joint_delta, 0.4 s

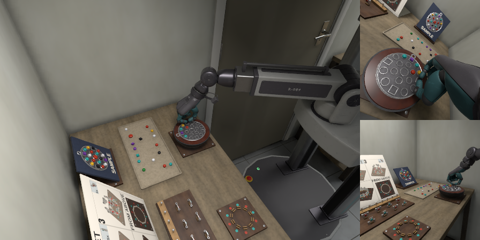R joints 23 90 46 17 -62 -32, 627 -184 66, -8 -1 -100, 99 8 -8, 0, tips 18 37 104, 19 57 104, 7 33 76, -8 29 69, -17 30 61. Torso joints 592. Base. Camera 882 548 828, -21 -69 -69, -96 29 0

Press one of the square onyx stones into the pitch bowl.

R500490501501509497500t500503498i500496498m500500501r500500499l501500501 B500500500
